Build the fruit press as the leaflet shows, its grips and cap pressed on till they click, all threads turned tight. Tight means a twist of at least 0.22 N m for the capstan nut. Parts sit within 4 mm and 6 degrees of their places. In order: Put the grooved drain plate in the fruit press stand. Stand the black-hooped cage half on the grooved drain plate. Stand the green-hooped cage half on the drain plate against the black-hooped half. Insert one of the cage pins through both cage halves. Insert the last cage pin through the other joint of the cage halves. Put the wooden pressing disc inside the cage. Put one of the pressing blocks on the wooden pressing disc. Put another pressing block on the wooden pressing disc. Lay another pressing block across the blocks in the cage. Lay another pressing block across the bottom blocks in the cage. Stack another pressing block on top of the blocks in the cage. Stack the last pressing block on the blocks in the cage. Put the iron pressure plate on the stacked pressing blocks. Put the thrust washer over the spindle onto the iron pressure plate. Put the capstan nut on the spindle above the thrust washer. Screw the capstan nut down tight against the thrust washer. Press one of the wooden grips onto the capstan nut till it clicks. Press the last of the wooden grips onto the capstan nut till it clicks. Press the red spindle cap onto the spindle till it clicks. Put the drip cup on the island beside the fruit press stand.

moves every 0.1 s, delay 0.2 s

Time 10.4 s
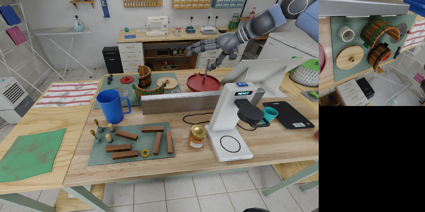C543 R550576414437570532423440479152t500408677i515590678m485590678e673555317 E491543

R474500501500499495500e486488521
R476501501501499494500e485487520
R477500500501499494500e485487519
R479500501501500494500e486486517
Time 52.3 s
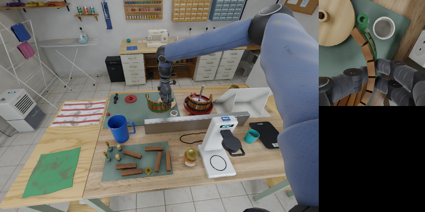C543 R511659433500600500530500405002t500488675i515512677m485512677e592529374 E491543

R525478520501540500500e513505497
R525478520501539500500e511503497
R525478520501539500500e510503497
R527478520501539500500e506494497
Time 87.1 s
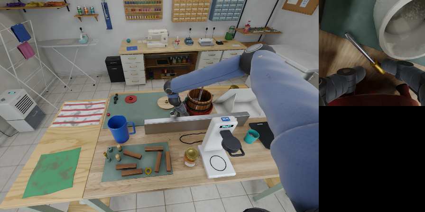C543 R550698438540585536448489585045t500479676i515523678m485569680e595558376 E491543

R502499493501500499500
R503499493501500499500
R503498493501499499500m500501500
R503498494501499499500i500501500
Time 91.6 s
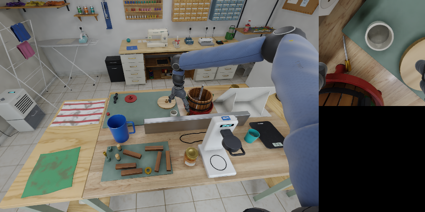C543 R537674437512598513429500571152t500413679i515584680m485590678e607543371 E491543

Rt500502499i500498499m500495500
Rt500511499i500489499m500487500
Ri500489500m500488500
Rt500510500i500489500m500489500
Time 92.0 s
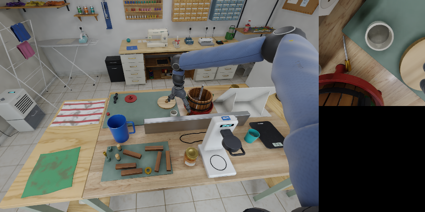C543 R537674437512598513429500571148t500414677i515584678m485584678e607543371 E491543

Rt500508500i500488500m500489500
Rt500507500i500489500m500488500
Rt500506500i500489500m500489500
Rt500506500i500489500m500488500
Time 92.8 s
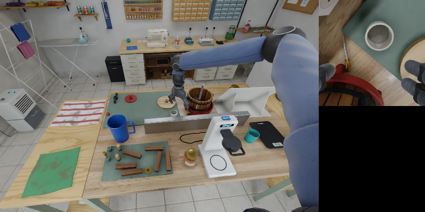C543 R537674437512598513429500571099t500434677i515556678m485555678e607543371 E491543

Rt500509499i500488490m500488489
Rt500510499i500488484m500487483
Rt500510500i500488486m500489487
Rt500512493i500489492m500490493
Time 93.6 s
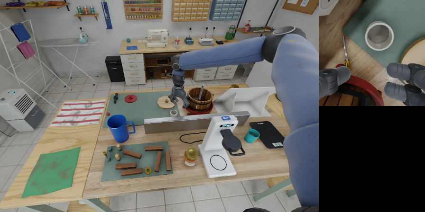C543 R537674437512598513429500571043t500461665i515527660m485526660e607543371 E491543

Rt500507498
Rt500505500
Rt500505500m500499500
Ri500499499
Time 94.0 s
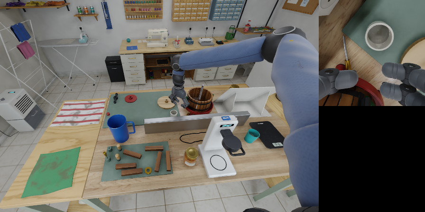C543 R537674437512598513429500571028t500471659i515522660m485522660e607543371 E491543

Rt500505498i500497498m500497498
Rt500501500i500499500m500499500
Rt500503499i500497499m500497499
Rt500501501i500501501m500502501
hold
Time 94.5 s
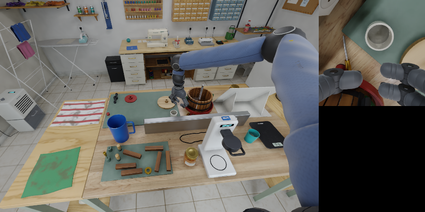C543 R537674437512598513429500571021t500477658i515520659m485520660e607543371 E491543

Ri500502501
hold
R500499498
R508506494499499501500
R518513489498498503500
R525518485498497505500
R526518485498496505500
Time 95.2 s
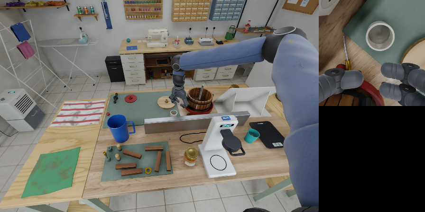C543 R539676436511599512429500570022t500477659i515521660m485522660e612545369 E491543

R521520487498497504500e523511489
R513522490499498503500
R506521494
R503520496
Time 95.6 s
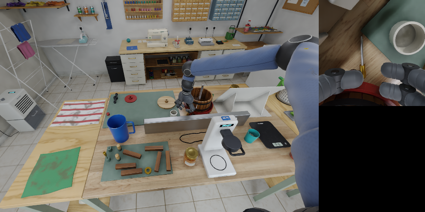C543 R548684431504599509426497567022t500477659i515521660m485522660e621549365 E491543

R503519498
R504518498
R504514500500500500500
R504511501
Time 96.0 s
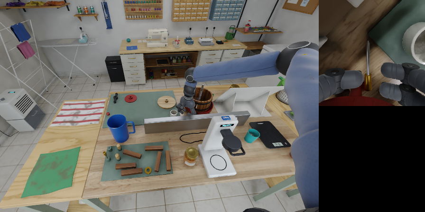C543 R551694430503600509425497566022t500477659i515521660m485522660e622555364 E491543

R504509502
R504507502
R502503501
hold
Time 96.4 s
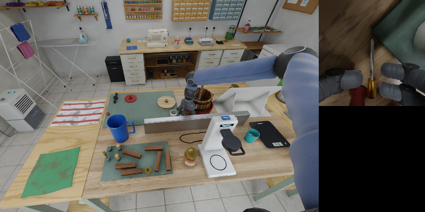C543 R553699431503600509425497566022t500477659i515521660m485522660e622558365 E491543

hold
hold
R501501502500499500500
R503503504e496502502
R504505503499499500500
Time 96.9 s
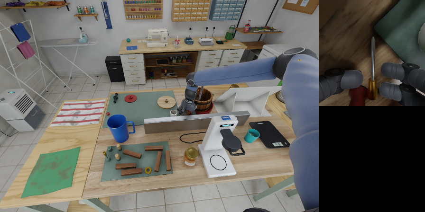C543 R553700431503600509425496566022t500477659i515521660m485522660e622558365 E491543

R502504502
hold
R500501499
hold
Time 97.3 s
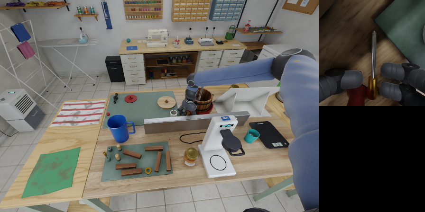C543 R555702433503600508424497565021t500477658i515521659m485522660e621559365 E491543

Ri500502501
Rt500504500i500497501m500496500
Rt500505501i500496501m500495500
Rm500495500
Rt500503501i500496501m500495500
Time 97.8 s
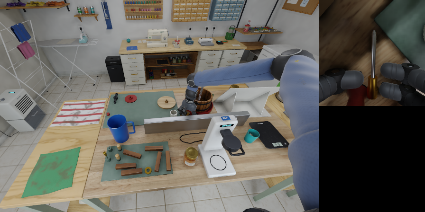C543 R555702434503600508424497565016t500480658i515519659m485519660e621559365 E491543

Rt500503500i500496501m500501500
Rt500498500i500496501
Ri500496501
Ri500496501
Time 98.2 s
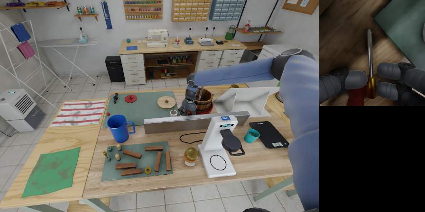C543 R555702434503600508424497565011t500483658i515515659m485518661e621559365 E491543

Ri500496501
Ri500496501
Ri500496501
Rt500502500i500501500m500498499
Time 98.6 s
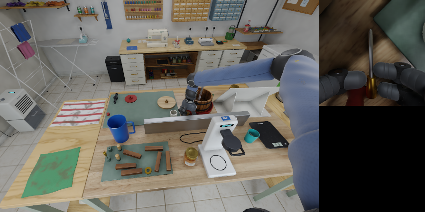C543 R555702434503600508424497565011t500481658i515510659m485519660e621559365 E491543

Rt500504499i500501500m500497499
Ri500501500m500496499
Ri500499500
Ri500498500
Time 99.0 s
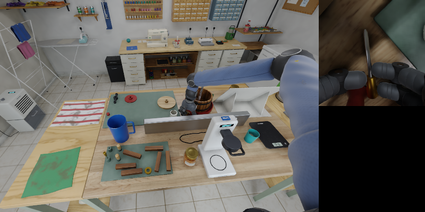C543 R555703433503600508424497565008t500483658i515509658m485518660e621559365 E491543

hold
hold
R499497497
R498494496
R496492496
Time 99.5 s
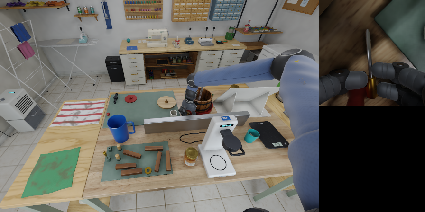C543 R555702433503600508424497565008t500483658i515509659m485517660e621559365 E491543

R495490496t500503499i500498499m500497498
R494491496m500497499
R494491495t500502500i500499500m500499500
R494490495
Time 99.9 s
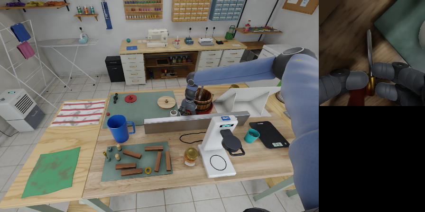C543 R553700432503600508424497565006t500484658i515508659m485516659e621558365 E491543

R494489496i500498499m500499500
R495489496t500502499i500497499
R496490496
R497492497
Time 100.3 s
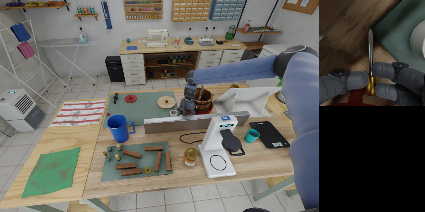C543 R551696430503600508424497565005t500484658i515509660m485516660e622556365 E491543

hold
hold
hold
R495492498
R491485498e498492502
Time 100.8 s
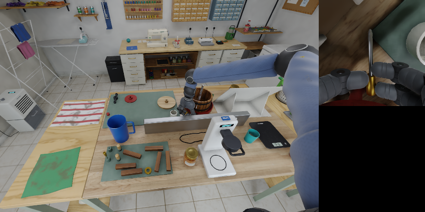C543 R550694430503600508424497565005t500484658i515508660m485516660e622555365 E491543

R490476500e497488502
R490470502500500500500e498486501
R490463503500499500500e499484500
R490462502500497500500e498483500
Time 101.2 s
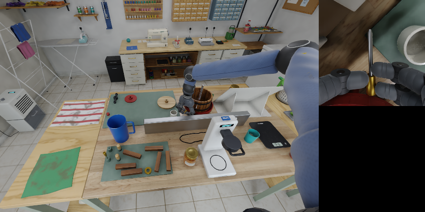C543 R547686430503600508424496565005t500484658i515508660m485515660e621550365 E491543

R489472503500491500500e494485502
R486488501499484500500t500503499i500496498
R484499500499481499500m500498500
R484501501500481499500t500504498i500496497
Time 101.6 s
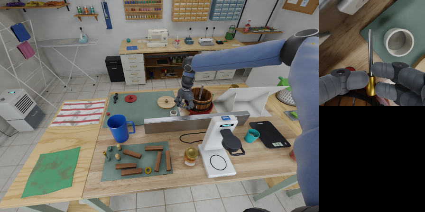C543 R543675432501600508416496555005t500484658i515508660m485515660e619543366 E491543

R484503500500481500500i500495497
R485503500500481500500
R485502500500481500500e487499506
R484501500501481500500
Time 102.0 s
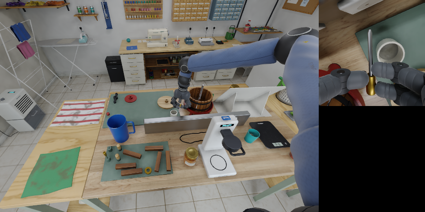C543 R536677432499600508404497529005t500484659i515508660m485515660e615543367 E491543

R484501500501481500500
R484502500500481500500
R484503500500481500500
R484503500500481500500
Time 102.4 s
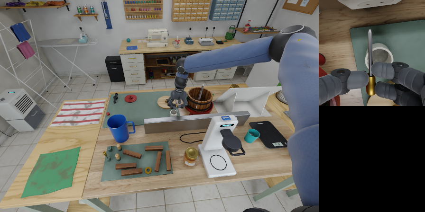C543 R530678433497600508400497502005t500484659i515508660m485515661e610542370 E491543

R484502500500481500500e485498506
R485501501500481500500
R485501500501481500500
R485503499501482500500
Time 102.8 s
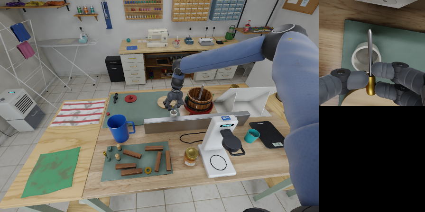C543 R523680434494600507404496473005t500484659i515508660m485515661e605541372 E491543

R484502500500481500500
R484502501500481500500
R484502501500481500500e481499506
R484503500500481499500e480499506
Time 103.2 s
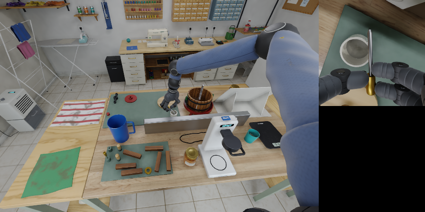C543 R517682434492600505415496448005t500484659i515508660m485515661e599541374 E491543

R484502500500481499500e479499506
R484502500500481500500e483502505
R485502501501482500500e489510504
R484502500501482500500e490513504
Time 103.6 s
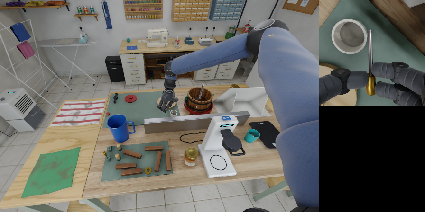C543 R511683435492600503433497426005t500484659i515508660m485515661e592539376 E491543

R485503500500481500500e484510505
R485502501500481500500e481505505
R483502500500481500500e486511504
R484501500501482499500e486514504
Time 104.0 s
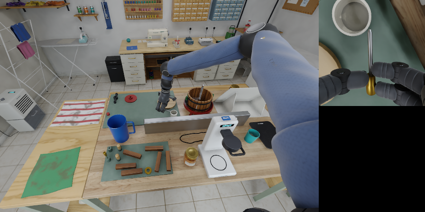C543 R503685435491600500459497409005t500484659i515508660m485515661e586542377 E491543

R485502500501481499500
R484502501500481500500
R484503501500481500500
R483502500500481500500e480508504
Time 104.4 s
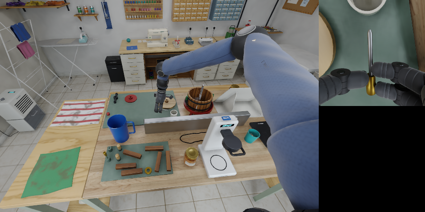C543 R498686436491600499483497402005t500484659i515508660m485515661e579544379 E491543

R484502500501481500500e483513503
R485503500501482500500e482509503
R485504500500482499500e476507503
R485503501500483499500e476502503
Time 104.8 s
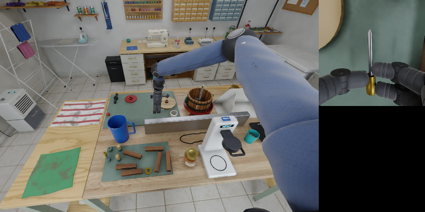C543 R492689437492600496511497401005t500484659i515508660m485515661e573547380 E491543

R488512499500486500500e480511502
R492514500501491500500e487518501
R496519498500495500500e494528501
R498517499e496525500
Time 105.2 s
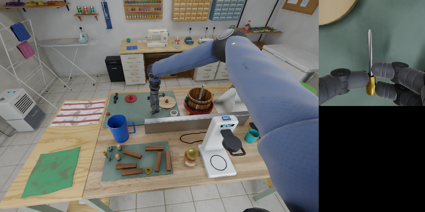C543 R487693437493600495531497405005t500484659i515508660m485515661e565549381 E491543

R500513499
R499509498
R499503498
hold
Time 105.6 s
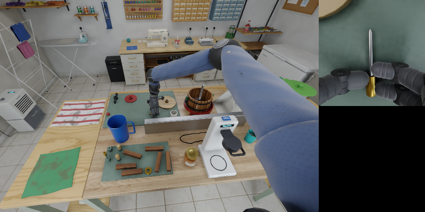C543 R487699437493600494532497405005t500484658i515508659m485515660e564556381 E491543

hold
R499500498t500502499i500498498m500499500
R499499498t500500501i500500501m500500501
Rt500498500i500502500m500502500
R500499498t500497500i500503500m500503500
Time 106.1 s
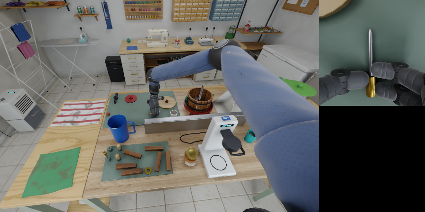C543 R486699437493600495532497405005t500484658i515508659m485515660e564556381 E491543

R500499498t500496500i500504500m500504500
Rt500492500i500512500m500508500
Rt500489501i500517501m500511500
Rm500508500
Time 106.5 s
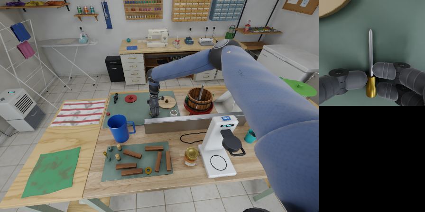C543 R487699437493600495532497405012t500481658i515511659m485519660e565556381 E491543

Rt500495500
hold
hold
hold
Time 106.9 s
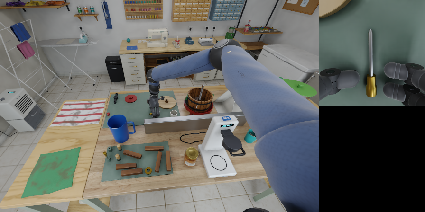C543 R487699437493600495532497405034t500471658i515527660m485528660e565556381 E491543

R499487499
R499477499500502500500
R499477499501510500500
R499485498501521500500
